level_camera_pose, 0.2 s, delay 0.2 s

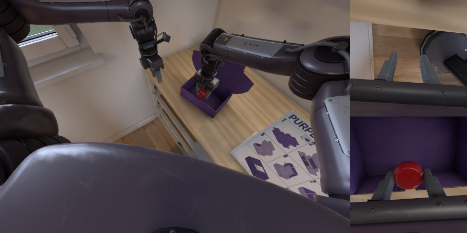R 145 542 427, 0 100 0, 73 0 -68, 51. L -85 439 440, 10 99 -3, 57 -8 -82, 40. Base. Camera 631, 0 88 47, 100 0 0
R536636357500600500573500432051 L479610360510599497557492418040 B500500500

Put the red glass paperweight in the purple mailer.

R537651357500600500573500432047
